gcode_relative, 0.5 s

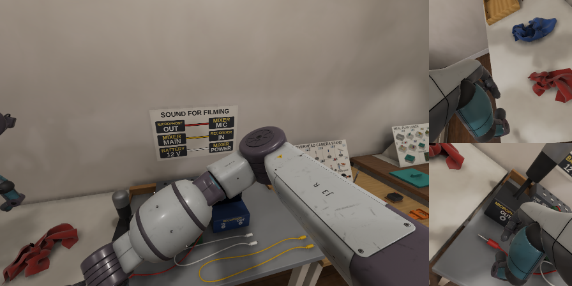R 580 177 42, -2 0 -100, 100 4 -2, 12, tips 24 35 133, 26 81 135, 8 54 93. L 615 419 336, 7 -25 -97, 24 -94 25, 12, tips 24 -35 133, 26 -81 136, 9 -54 93. Base. Head -14 24. Camera 202 -22 665, 89 -21 -41, -23 -97 0

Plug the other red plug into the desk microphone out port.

T1 G91 G1 X8.4 Y-5.2 Z-5.3 A-0.2 B-0.4 C1.9 S12.2
T2 G91 G1 X0.0 Y0.0 Z0.0 A0.0 B0.0 C0.0 S11.9
